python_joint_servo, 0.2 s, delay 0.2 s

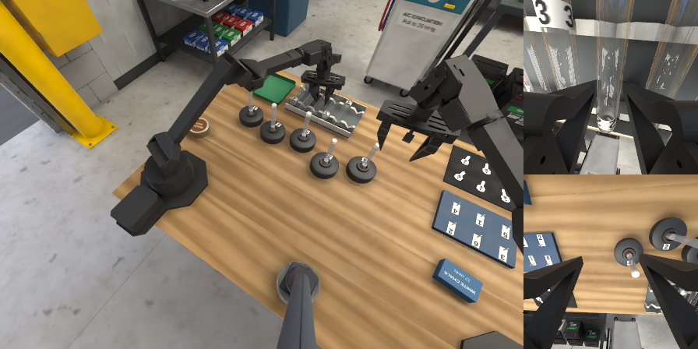R joints 55 41 32 0 112 54, 356 -52 1049, -4 -7 -100, -1 100 -7, 66. L joints 21 54 42 11 78 18, 608 224 874, 4 -21 -98, 1 98 -21, 28. Camera -103 37 1503, 43 28 -86, 54 -84 0
right.servo_j([0.956, 0.719, 0.558, -0.005, 1.949, 0.947])
right.gripper.move(0.066)
left.servo_j([0.361, 0.949, 0.725, 0.187, 1.357, 0.321])
left.gripper.move(0.028)

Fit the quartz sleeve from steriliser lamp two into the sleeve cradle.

left.servo_j([0.359, 0.890, 0.725, 0.185, 1.408, 0.331])
left.gripper.move(0.029)
